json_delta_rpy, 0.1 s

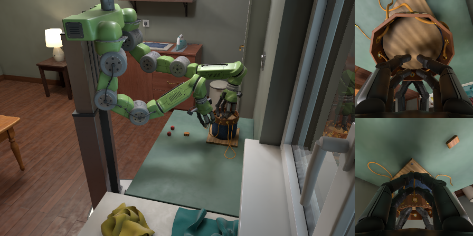R 509 -73 924, 26 17 -95, -53 85 0, 0, tips 19 -5 147, 18 5 148, -18 9 147, -18 -8 147. L 594 -22 943, -23 -14 -96, 53 -85 0, 10, tips 18 13 146, 18 -13 147, -18 -13 147, -18 13 147. Base. Camera 381 -1290 1638, -2 87 -49, 100 3 0

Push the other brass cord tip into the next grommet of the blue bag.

{"right": {"position": {"x": 2.9, "y": 2.8, "z": 1.1}, "rotation": {"roll": -0.2, "pitch": 0.0, "yaw": -0.2}}, "left": {"position": {"x": -0.3, "y": -0.3, "z": -0.4}}}
